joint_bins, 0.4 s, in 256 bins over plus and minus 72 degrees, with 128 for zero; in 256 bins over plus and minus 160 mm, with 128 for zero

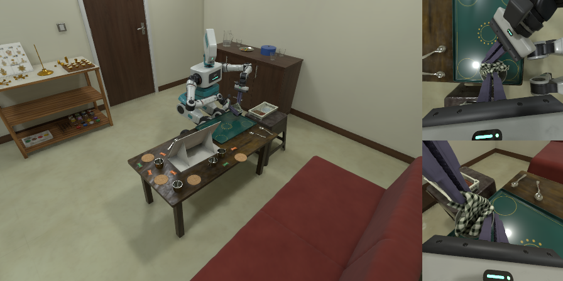R joints 60 53 -78 130 32 -57 64, 485 -89 82, 63 41 -66, 42 -90 -16, 7. L joints 100 13 -89 85 103 -82 -18, 462 -43 177, 1 -21 -98, -100 0 -1, 6. Torso joints 26. Base. Camera 1454 -1897 1245, -46 66 -59, 81 59 2

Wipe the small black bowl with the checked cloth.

128 128 128 128 128 128 128 0 141 127 137 115 139 112 121 12 128 128 128 128
